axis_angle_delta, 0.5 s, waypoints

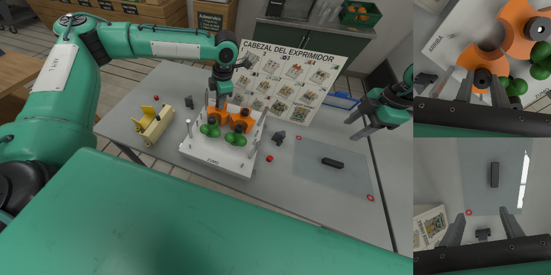R 541 -347 1000, -1 0 -100, -100 -9 1, 59. L 550 109 971, 0 0 -100, -86 -52 0, 28. Base. Camera 122 21 1384, 51 17 -84, 32 -95 0

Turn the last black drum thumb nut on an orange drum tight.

right position: 0.0 0.0 0.0; rotation: -0.22 0.09 0.97 0.1
left position: 0.0 0.1 0.0; rotation: 0.00 0.00 -1.00 62.2; gripper: 0.1
base: 0.0 0.0 0.0
